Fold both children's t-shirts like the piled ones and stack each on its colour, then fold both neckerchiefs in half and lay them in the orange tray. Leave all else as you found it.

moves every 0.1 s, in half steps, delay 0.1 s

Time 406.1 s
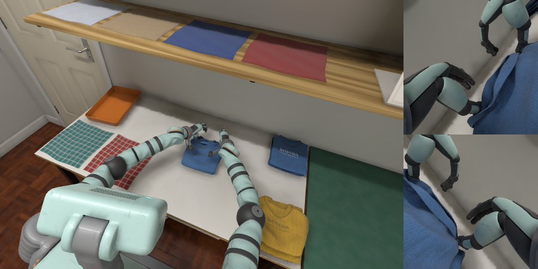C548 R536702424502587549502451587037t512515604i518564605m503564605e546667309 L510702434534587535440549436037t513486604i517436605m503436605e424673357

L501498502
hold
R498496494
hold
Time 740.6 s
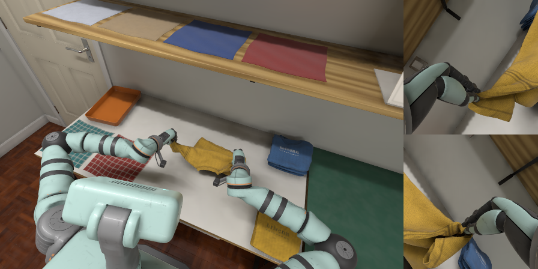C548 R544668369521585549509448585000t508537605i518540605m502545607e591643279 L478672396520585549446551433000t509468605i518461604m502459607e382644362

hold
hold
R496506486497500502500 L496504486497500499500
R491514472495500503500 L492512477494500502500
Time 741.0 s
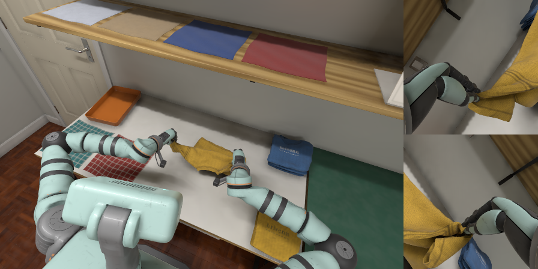C548 R544668369521585549509448585000t508537605i518540605m502545607e591643279 L478672396520585549446552433000t509468605i518461604m502459607e382644362

R488518467495502503500 L490516473495500503500
R488518467494502502500 L491516472495500503500
R488518470494500502500 L491516472494500502500
R488518470494500502500 L491516472494500502500
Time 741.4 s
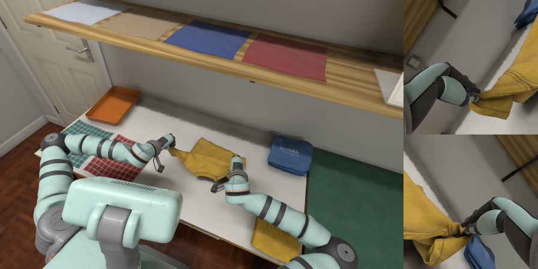C548 R541672362519587546510452587000t508537605i518540605m502545607e592645278 L477675390519587546445548431000t509468605i518461604m502459607e381645361

R488518467494500502500 L490516473495500503500
R489518469495500503500 L490516473495500503500
R488518470495500503500 L491516472494500502500
R489518469494500502500 L492516474494500502500
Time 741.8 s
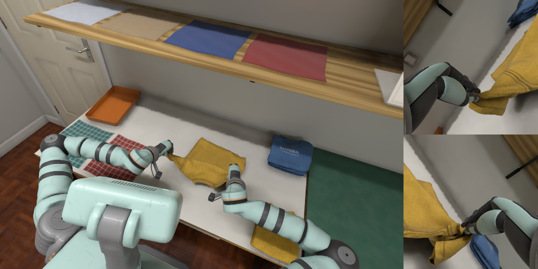C548 R539677356517589542511456589000t508537605i518540605m502545607e592646276 L475680385517589542444544430000t509468605i518461604m502459607e380646361

R489518469494500502500 L492516474495500503500
R488518470494500502500e501502497 L491514475493500504500e501500502
R489516472495500503500 L492512477e500498500
R481512479496498501500e498544504 L493510478496500501500
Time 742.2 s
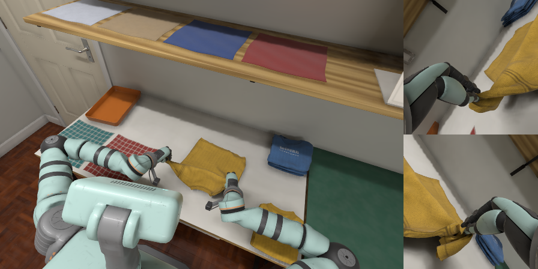C548 R536683348516591538511460591000t508537605i518540605m502546607e593647275 L473684378515591538444539427000t509468605i518461604m502459607e379647360

R479510483496496501500e481650500 L494510480496500501500
R489508483e445736488 L491514479495500503500
R509510485498504501500e413726480 L491516475495500503500
R514506488498506501500e438622486 L493510478497500502500
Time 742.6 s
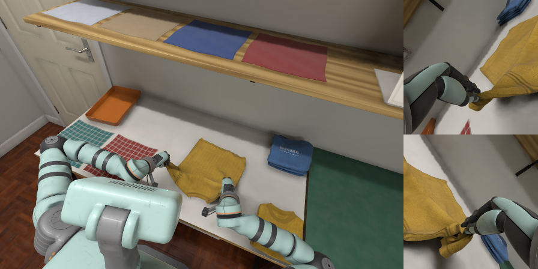C548 R533685345514592536509463592000t508537605i518540605m502546607e587676274 L471688375514593535443537426000t509468605i518461604m502459607e379648360

L497502488
hold
hold
R499498498502502499500
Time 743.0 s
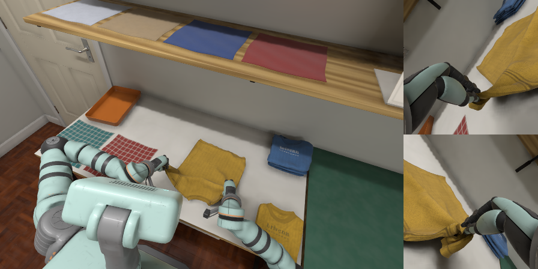C548 R534686344514593534512464592000t508537605i518540605m502546607e580691272 L470689372514593534443535426000t509468605i518461604m502459607e379649360

R499496498
hold
hold
hold
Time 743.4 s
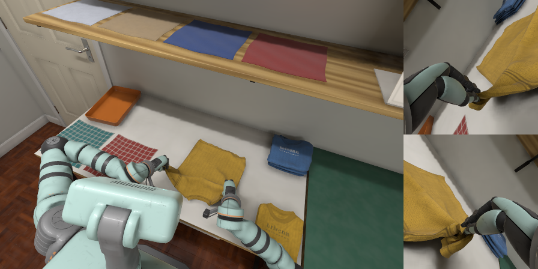C548 R534686344515593535513463592000t508537605i518540605m502546607e579691272 L470689372514593533443535426000t509468605i518461604m502459607e379649360

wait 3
R500498500 L500498500
R502498503 L501498504 B497500500
R504496509 L504496509 B494500500
R504494514 L505494511 B491500500
R506494517 L506496517 B489500499
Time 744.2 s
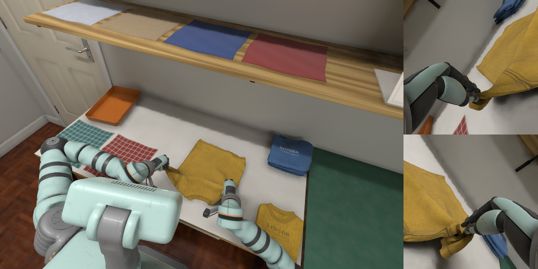C548 R535686344515593535512463592000t508537605i518540605m502546607e579691272 L470690372514593533443535426000t509468605i518461604m502459607e379649359

R508496519 L509496521 B487500499
R510496522 L510496522 B486500500
R508496523500498500500 L510496522 B487500500
R508498523 L507498522 B487500499
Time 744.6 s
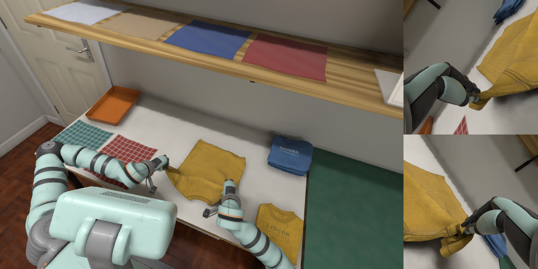C548 R534686344515593535512463592000t508537605i518540605m502546607e577690267 L470689372514593533443535426000t509468605i518461604m502459607e377649354

R509498521 L506498520500498500500 B488500499
R505496516 L505496516 B491500500
R504496509 L505496511 B493500500
R503498508
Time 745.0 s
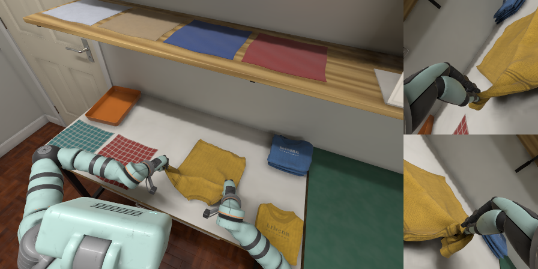C548 R534686344514593535512463592000t508537605i518540605m502546607e575689264 L470689372513593533443535425000t509468605i518461604m502459607e377650351

hold
L502498499
hold
hold
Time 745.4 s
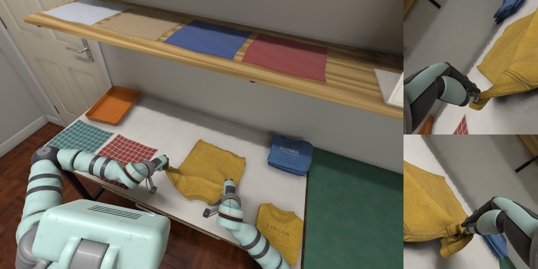C548 R534686344514593535512464592000t508537605i518540605m502546607e575689264 L471690372513593533443535425000t509468605i518461604m502459607e377650350

L498494497
hold
hold
hold
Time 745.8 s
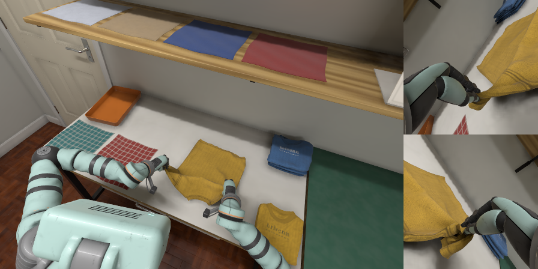C548 R534686344514593535512463592000t508537605i518540605m502546607e575689264 L470689372513593533443535425000t509468605i518461604m502459607e377650350

R499496498e512482500
Re535442499
Re548412500
Re543404500
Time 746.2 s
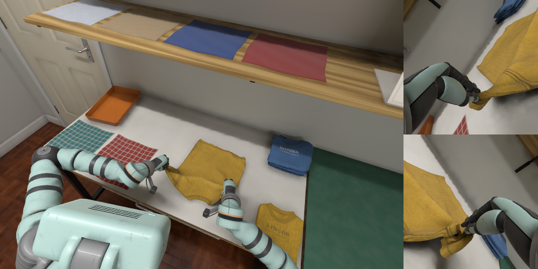C548 R534686344515593535512463592000t508537605i518540605m502546607e578683264 L470689372513593533443535425000t509468605i518461604m502459607e377650350

Re533404500
Re523406502
Re515412505
Re508432505
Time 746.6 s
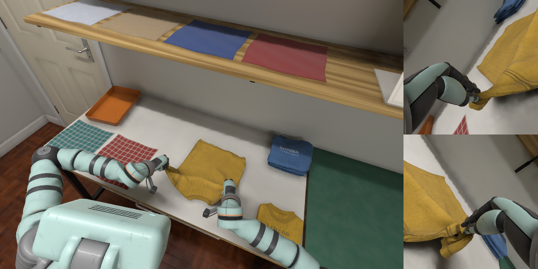C548 R534686344515592535512463592000t508537605i518540605m502546607e587657264 L470689372513593533443535425000t509468605i518461604m502459607e377650350

hold
hold
hold
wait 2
R496504491498500501500 L496502491498500501500
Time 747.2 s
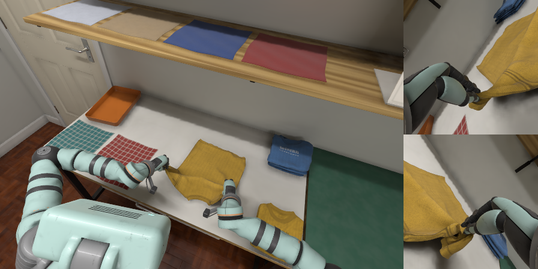C548 R534686344514593535512464592000t508537605i518540605m502546607e587653264 L470689372513593533443535425000t509468605i518461604m502459607e377650350

R495512484497500502500 L495506484497500502500
R495514482494500502500 L494508483496500501500
R494514480494500502500 L494508483496500501500
R492514481495500503500 L494508483494500502500
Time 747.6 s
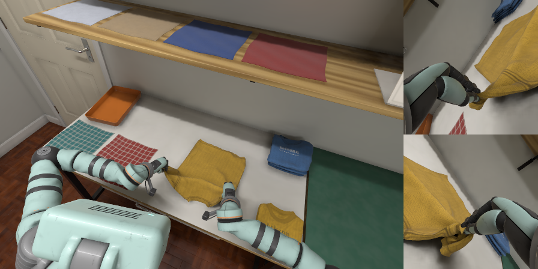C548 R534688341513594532512466593000t508537605i518540605m502546607e587654263 L470691370513594531443533425000t509468605i518461604m502459607e376650350

R494514483495500503500 L495508482
R494514483494500502500 L495508484497500502500
R492514481494500502500e501500502 L495510484495500503500
R494516483494500502500 L495512484494500502500
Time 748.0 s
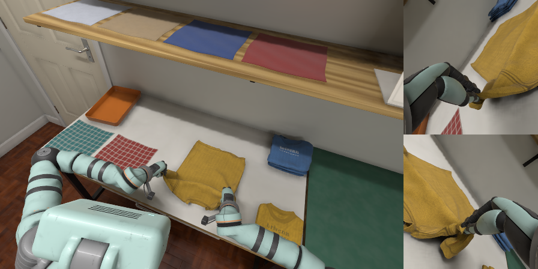C548 R532693337511595528513471595000t509537605i518540605m502545607e588655262 L468694366511595528442529424000t509468605i518461604m502459607e376651350

R495518484494500502500 L495514484494500502500
R492518484495500503500 L495514484495500503500
R492518484495500503500i495474483 L495516484495500503500
R494518483496500501500 L493516486494500502500
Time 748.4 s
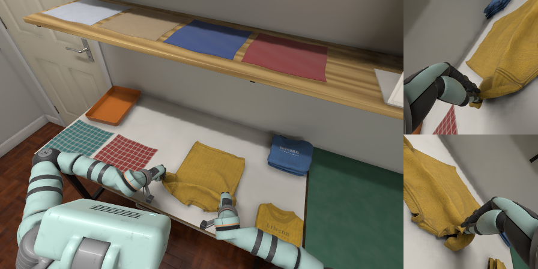C548 R531697334510597524513475596000t509537605i518540605m502545607e588656262 L467697363510597524442525423000t509468605i518461604m502459607e376653350

R495518484496500501500 L493514486494500502500
R496510491 L496508491
R498502497498500501500
hold
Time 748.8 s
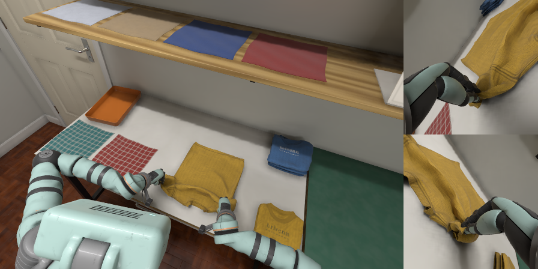C548 R530701331509597521513478597000t509537605i518540605m502545607e588658262 L466701360509598520442521422000t509468605i518461604m502459607e376654349

R499496498
L499498498
R501504497498502501500 L496506498498500501500
R502512496495502503500 L496516498495500503500
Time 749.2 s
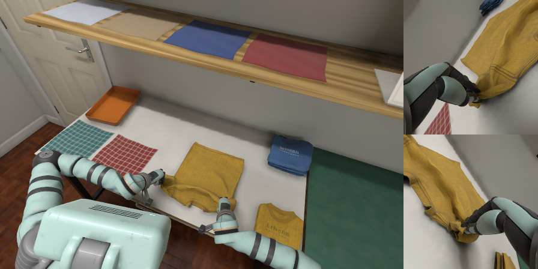C548 R530701331509597521514478597000t509537605i518540605m502545607e588658262 L466701360509598520442521422000t509468605i518461604m502459607e376654349

R503514493494500502500 L496518498495500503500
R503514493494500502500 L493516497494500502500
L496510498
hold
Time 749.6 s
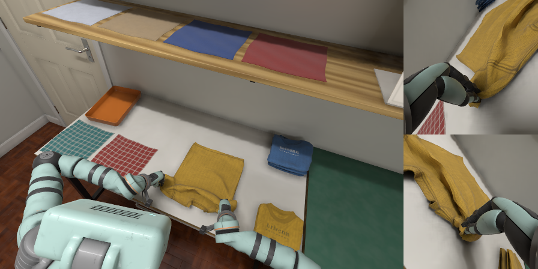C548 R530705330507598516515483597000t509537605i518540605m502545607e588659261 L465706360507599516441517421000t509468605i518461604m502459607e375656349

R499498498
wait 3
Rt509536479i496478487m502485491 Lt508464479i496522487m502514491
Rt506515493i499496497m501498496 Lt505484493i499504497m501499497
Rt504486500i500519502m501516499 Lt503510500i500482501m501483499
Rt505478500i501525501m500518498 Lt503520500i500477501m500476500
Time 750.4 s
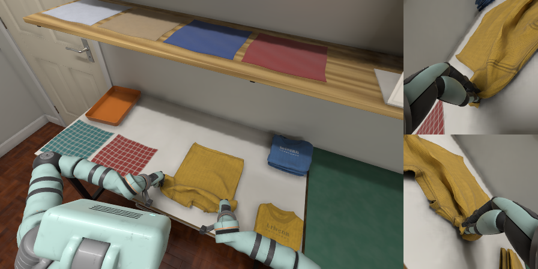C548 R530705330507598516514483597000t508537605i518540605m503547607e588660261 L465706360507599516441517421000t509468604i518461605m503457607e375656349

Rt505473499i499525499m501517498 Lt504524501i499476500m501479499
Rt501483499i499513498m500508499 Lt501514500m500490499
Rt500493500i499504500 Lt500504500i500494500m500498499
Rt500499501i499499501 Li500499500
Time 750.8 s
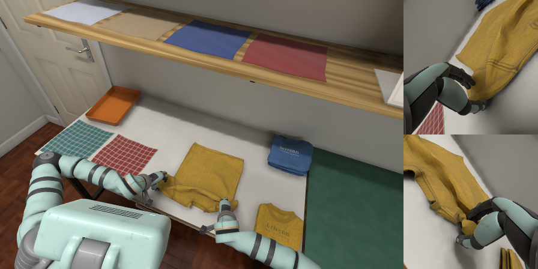C548 R530705330507598516515483597041t513513604i518567605m503566605e588660261 L465706360507599516441517421041t513488605i518434605m504434605e375656349

Lt500499500
Rt500501500i500499500
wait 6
R499494498 L499494498
R499488498 L499488498
R499484498 L499484498
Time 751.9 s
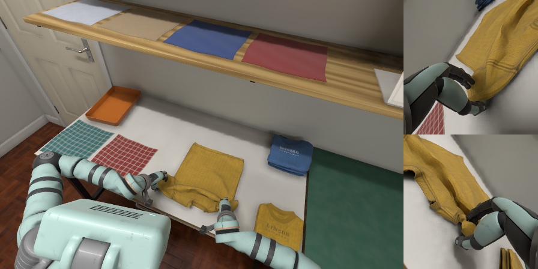C548 R530705330507598516515483597040t513513604i518565606m503566605e588659261 L465706360507599516441517421040t513487604i518434605m503434605e375656349

R501484497 L499482498
R501484497 L501484497
R499484498 L501484497
R499484498 L499484498
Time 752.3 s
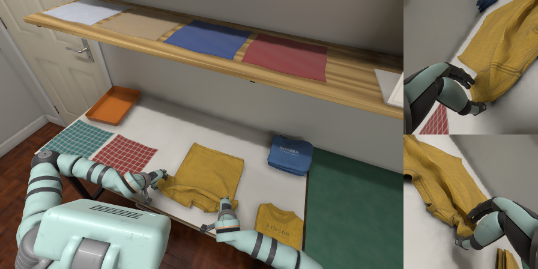C548 R531702330507598516515483597040t513513604i518565606m503566605e588657261 L465702360507599516441517421040t513487604i518434605m503434605e375653349

R499484498 L497484499
R499484498 L499484498e501484502
R499482498 L499484498
R499486498 L499486498
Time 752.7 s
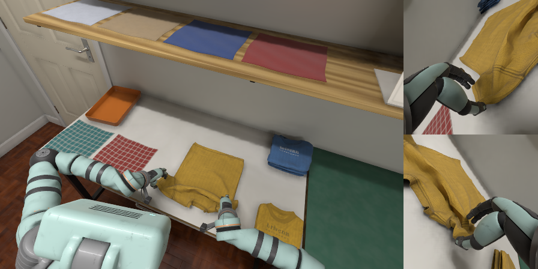C548 R530699330507598516515483597040t513513604i518565606m503566605e588656261 L465700360507598516441517421040t513487604i518434605m503434605e375651349

hold
hold
hold
R504482528497496502500t500504500i500496500m500496500 L518480520497504502500t500499500i500502500m500502500
